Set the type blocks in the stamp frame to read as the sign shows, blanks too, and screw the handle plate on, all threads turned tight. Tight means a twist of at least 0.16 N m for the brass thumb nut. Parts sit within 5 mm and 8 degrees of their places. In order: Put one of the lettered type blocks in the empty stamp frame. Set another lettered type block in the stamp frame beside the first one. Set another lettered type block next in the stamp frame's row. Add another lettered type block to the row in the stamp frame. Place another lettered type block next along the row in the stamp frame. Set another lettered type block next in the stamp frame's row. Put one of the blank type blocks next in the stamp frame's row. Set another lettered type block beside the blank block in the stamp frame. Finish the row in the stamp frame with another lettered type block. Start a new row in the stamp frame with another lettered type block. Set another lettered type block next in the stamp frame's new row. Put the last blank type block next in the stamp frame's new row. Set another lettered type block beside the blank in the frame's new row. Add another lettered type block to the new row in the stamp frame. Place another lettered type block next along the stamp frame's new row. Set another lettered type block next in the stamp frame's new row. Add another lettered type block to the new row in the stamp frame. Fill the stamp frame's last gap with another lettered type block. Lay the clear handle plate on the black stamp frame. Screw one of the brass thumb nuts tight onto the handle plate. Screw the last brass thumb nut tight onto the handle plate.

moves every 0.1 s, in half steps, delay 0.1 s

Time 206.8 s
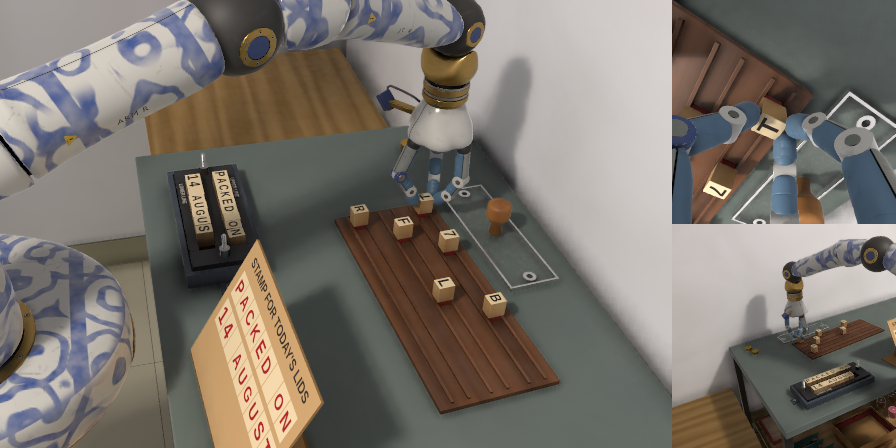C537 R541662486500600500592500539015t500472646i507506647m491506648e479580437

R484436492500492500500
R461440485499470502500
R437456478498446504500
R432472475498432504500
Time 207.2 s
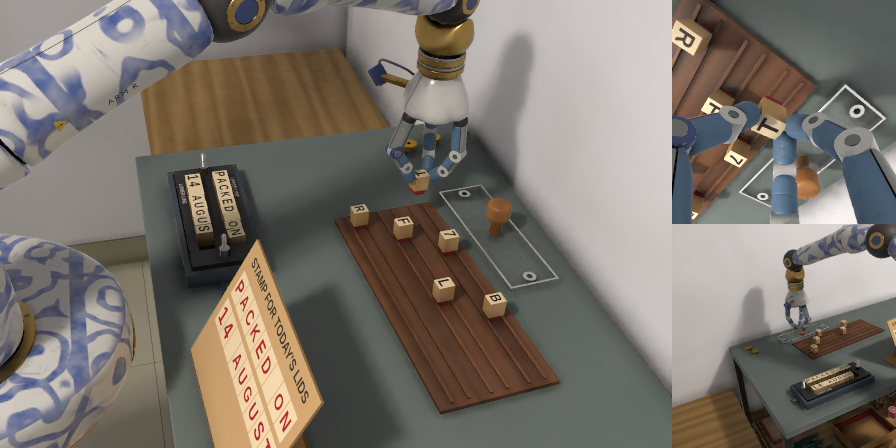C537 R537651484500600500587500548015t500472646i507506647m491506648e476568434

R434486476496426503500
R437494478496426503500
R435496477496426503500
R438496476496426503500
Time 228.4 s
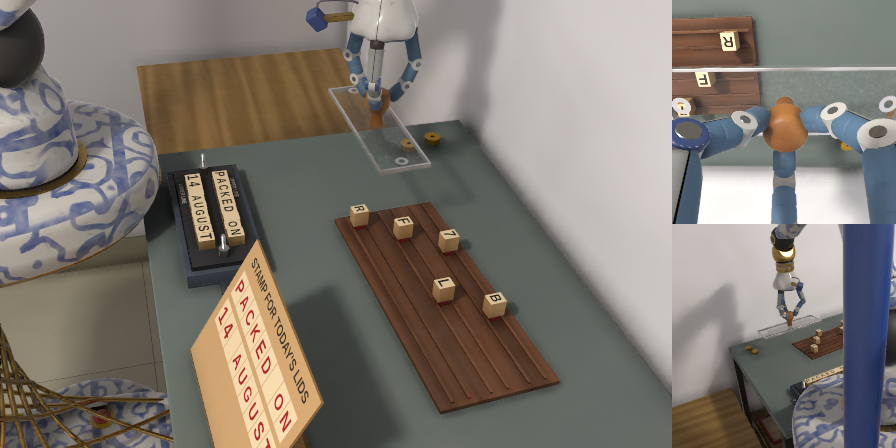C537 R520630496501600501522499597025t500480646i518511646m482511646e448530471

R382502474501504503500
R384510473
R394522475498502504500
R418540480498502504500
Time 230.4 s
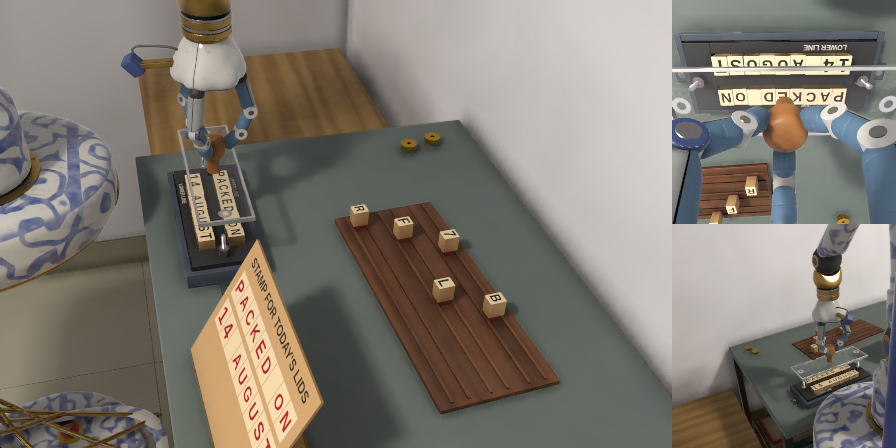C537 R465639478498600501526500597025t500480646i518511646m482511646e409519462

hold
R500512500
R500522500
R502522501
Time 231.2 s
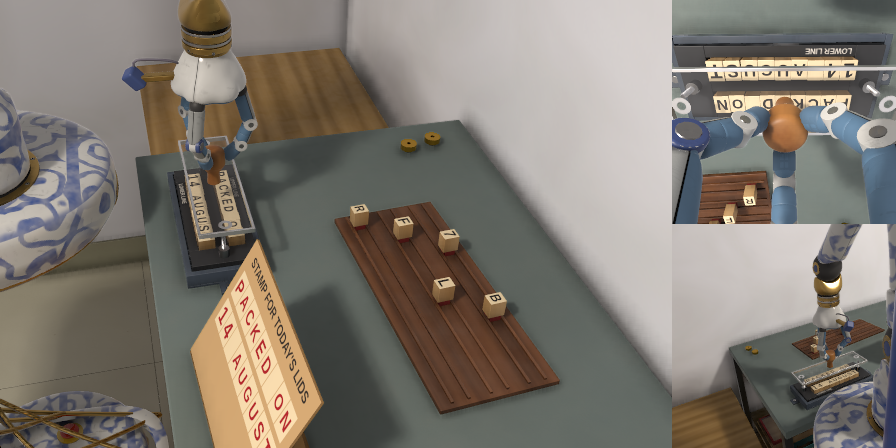C537 R465643478498600501526500597025t500480646i518511646m482511646e413520462

R500500500
R499502497
R496504494
R497504492
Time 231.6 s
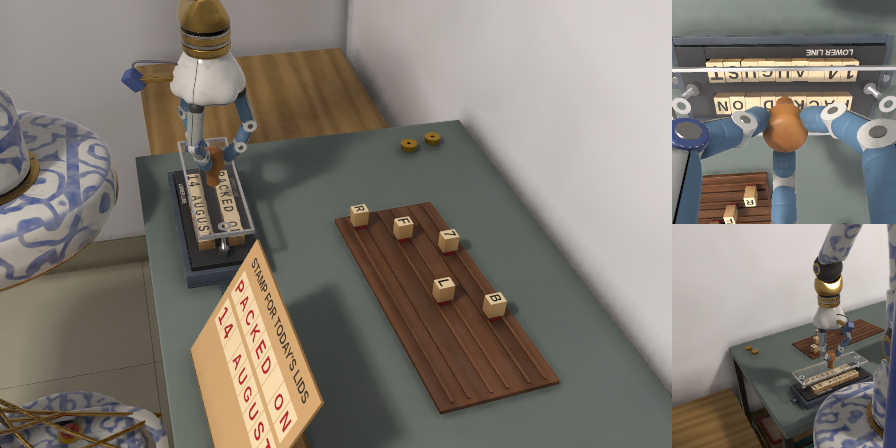C537 R465644477498600501526500597025t500480646i518511646m482511646e413520462

R500504496
R500506500
R500508500
R498508499
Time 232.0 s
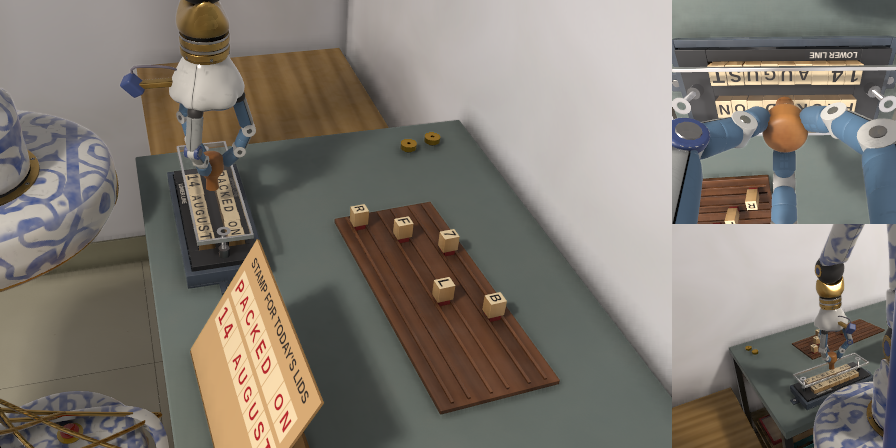C537 R465645477498600501526500597025t500480646i518511646m482511646e414521462

R498508499
R500510500
R500510500
R500510500
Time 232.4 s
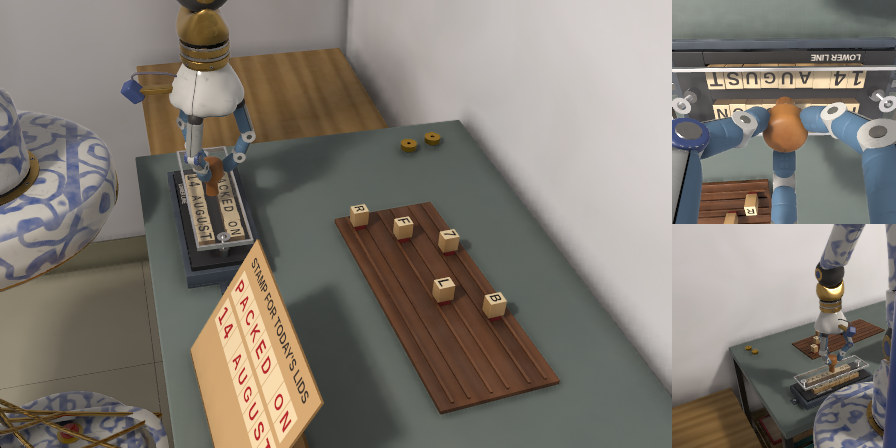C537 R465647476498600501526500597025t500480646i518511646m482511646e416521462

R500510500
R500510500
R500510500
R500508500
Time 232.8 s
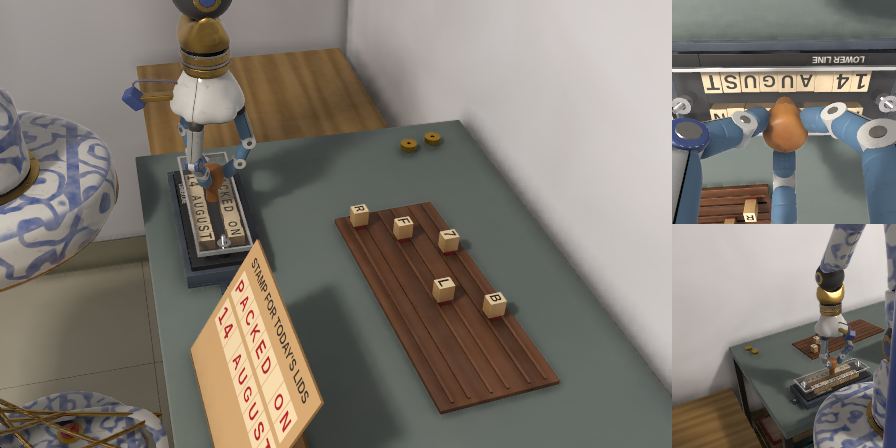C537 R465650476498600501526500597025t500480646i518511646m482511646e418522462

R500504500
R500502500
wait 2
R500502500t500508497i489494495m512495495
Rt500501499i498499499m502499499
Rt500499500i501500500m499500500
Rt500498500i501501500m499501500
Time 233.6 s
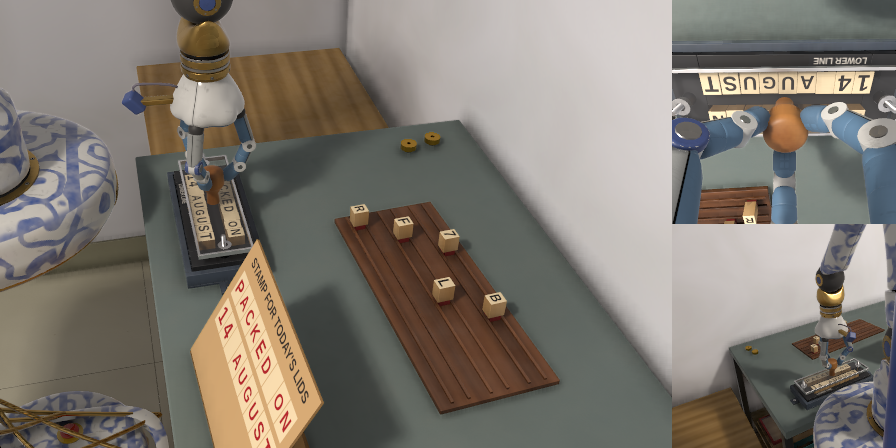C537 R465650476499600501526500597027t500479646i519512646m481511646e419522462

Rt500498500i501501500m498501500
Rt500498500i502501500m498501500
Rt500494500i505503500m495503500
Ri504502500m496502500
hold
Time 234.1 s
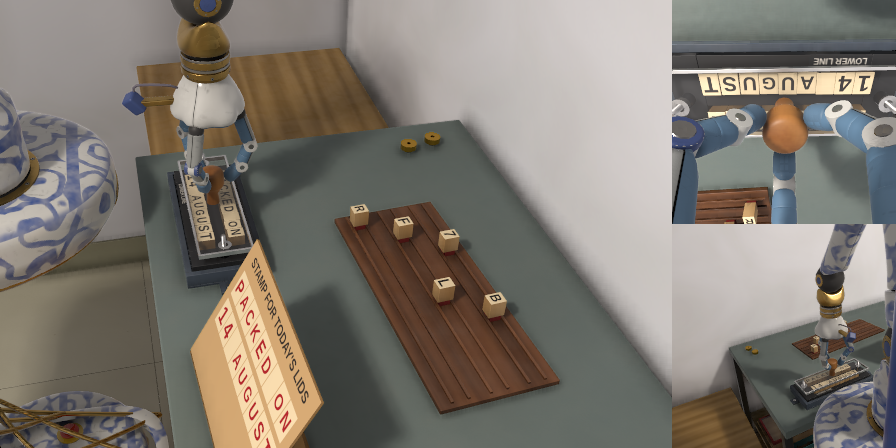C537 R465651476498600501526500597032t500477646i521513646m479512646e420522462

hold
R500496500
R500486500
R504474502
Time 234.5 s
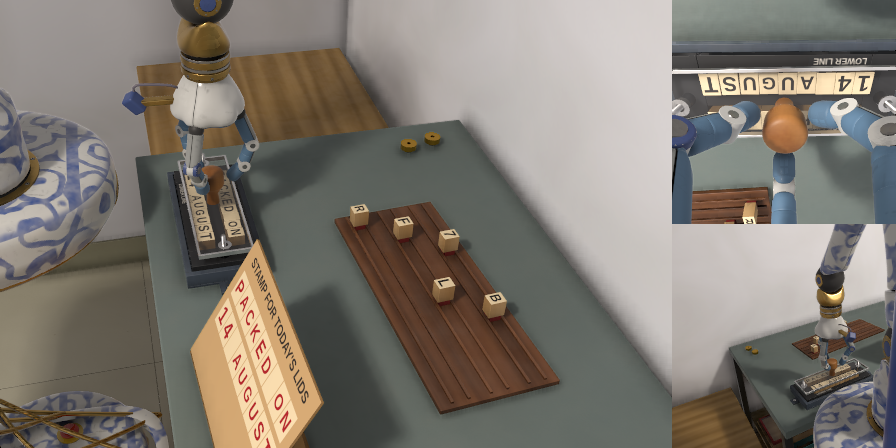C537 R465651476498600501526500597040t500472646i525514646m476514646e419522462

R511460510
R528456525500498500500
R558464546500490500500
R580478564500484500500
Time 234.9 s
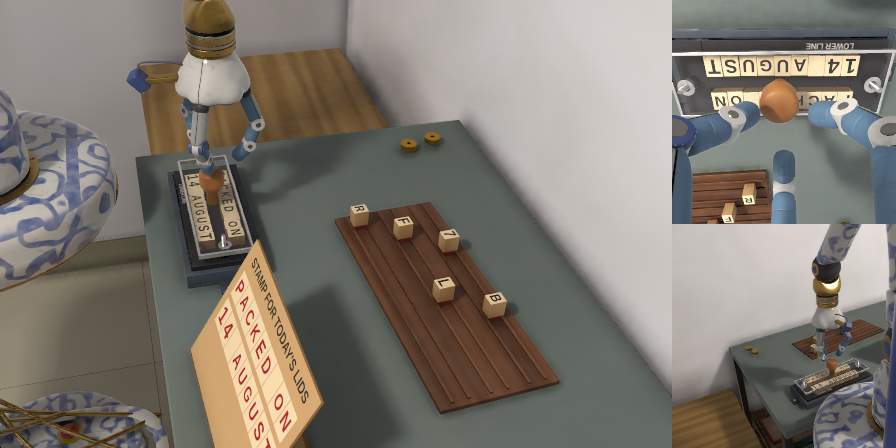C537 R468643479499600501525500597040t500472646i525514646m476514646e415521462

R589492572500482500500
R587498573500480500500
R588500571501480498500
R588500571502480496500
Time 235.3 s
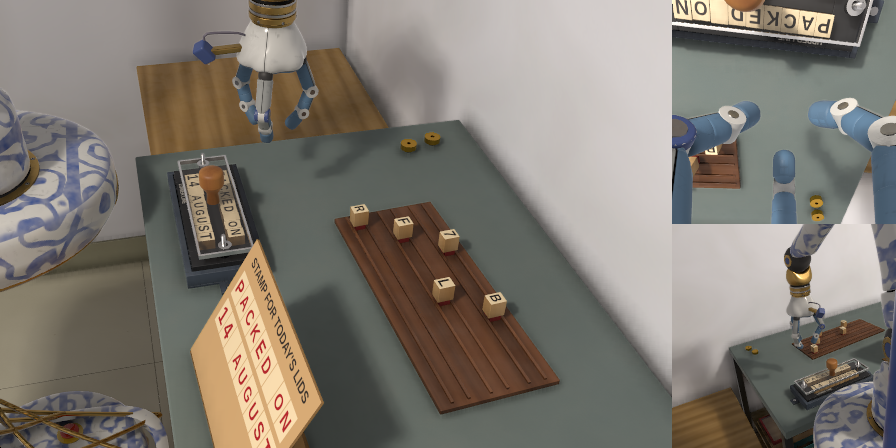C537 R486640494498600500512501599040t500472646i525514646m476514646e430527465

R588502574502480496500
R590504575501478498500
R589506572501478498500
R589512572502480496500
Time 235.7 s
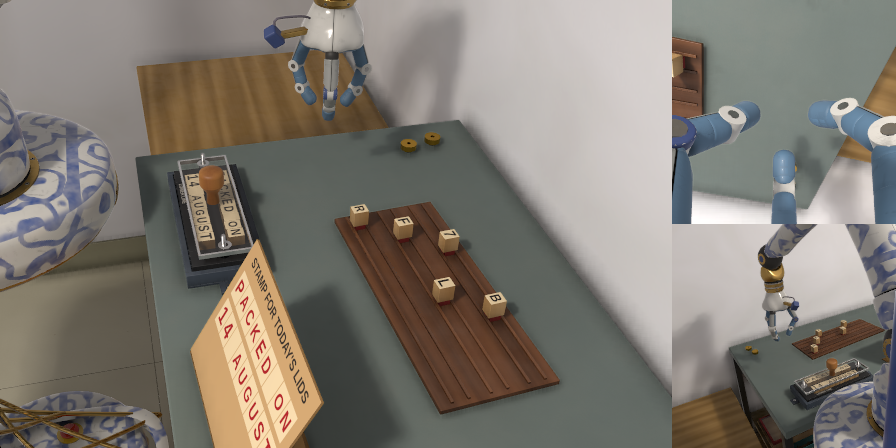C537 R506640510498600499496501600040t500472646i525514646m476514646e446538472

R588520571502480496500
R586530571502480496500
R581546566502478496500
R567562555502482496500
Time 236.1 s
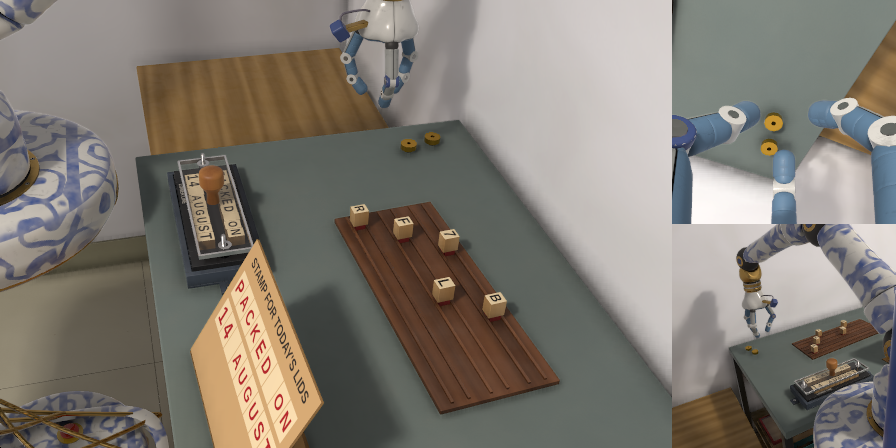C537 R525644526499600499481500598040t500472646i525514646m476514646e461558483

R542574534502488496500
R519566516
R508536506501498498500
hold
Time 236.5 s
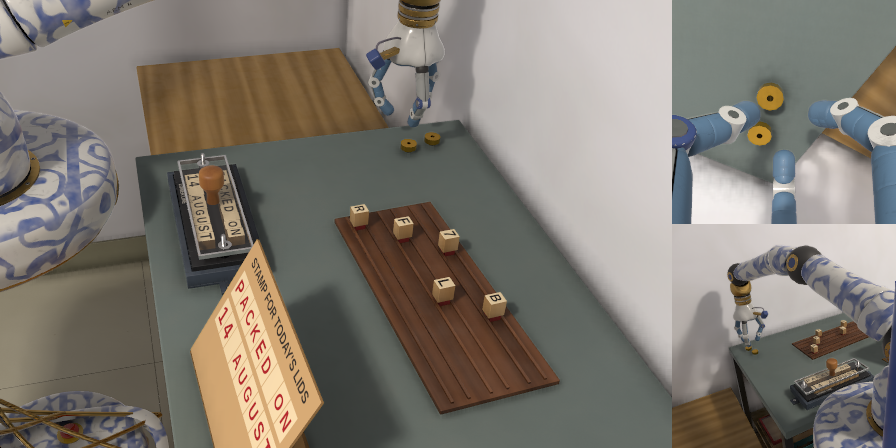C537 R535657533499600499472500596040t500472646i525514646m476514646e467579492

R501500498
hold
B502500500
R500500500 B508500500
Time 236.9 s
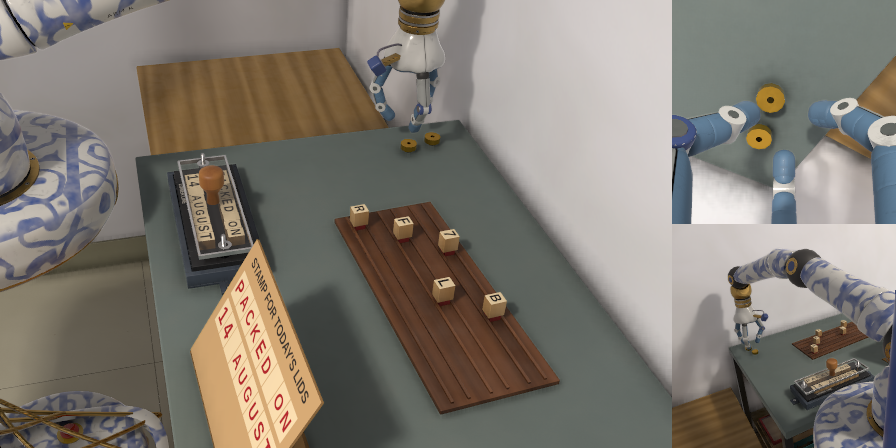C537 R535659534500600500472500596040t500472646i525514646m476514646e467580492

B517500500
B524500500
B525500500
B520500500
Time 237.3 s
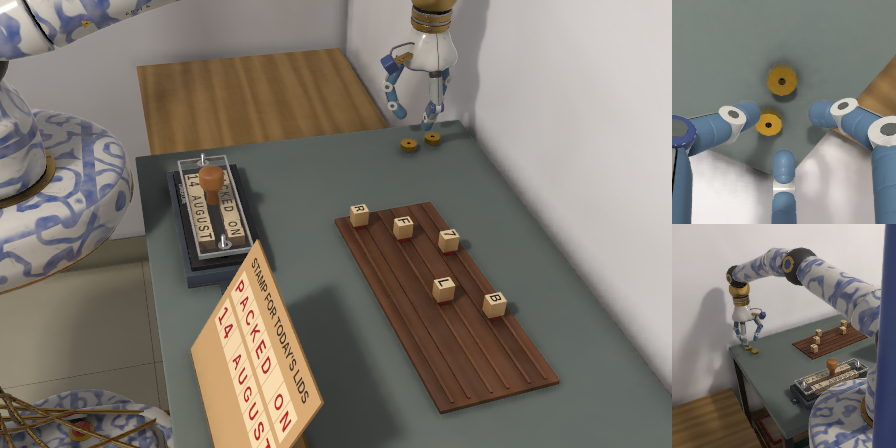C537 R542659536500600500472500596040t500472646i525514646m476514646e474580494

B510500500
hold
hold
hold
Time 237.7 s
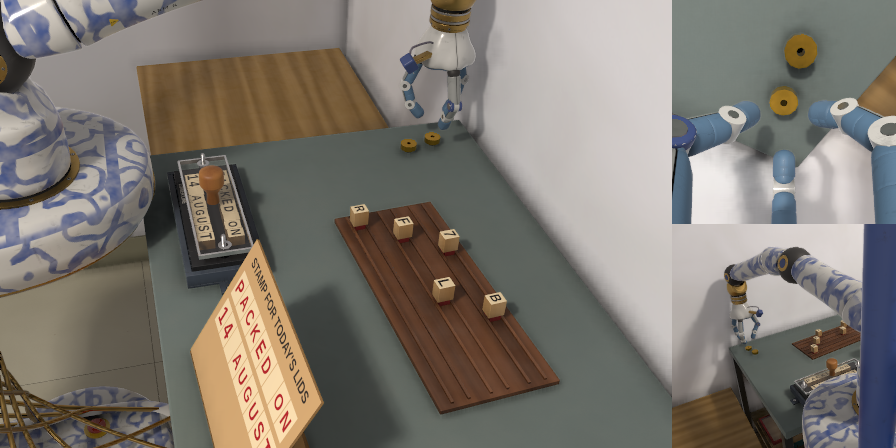C537 R547660537500600500472500596040t500472646i525514646m476514646e479580496

hold
hold
R498514499
R498528499
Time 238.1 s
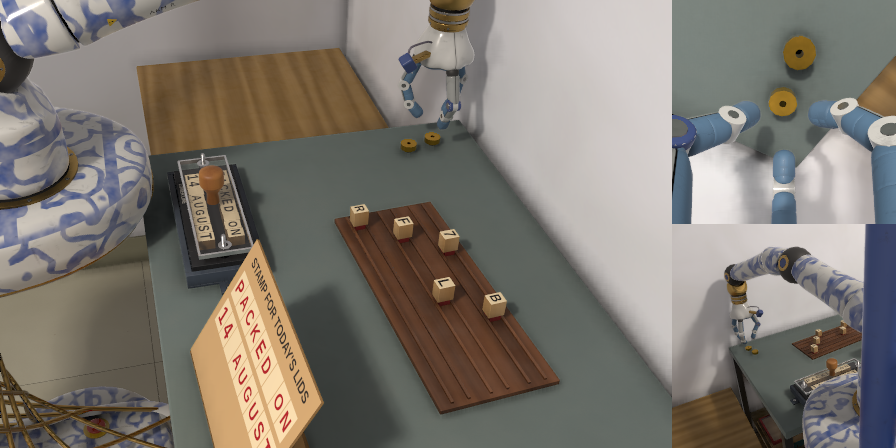C537 R547659537500600500472500596040t500472646i525514646m476514646e479580495

R500526500
R500516500
hold
hold
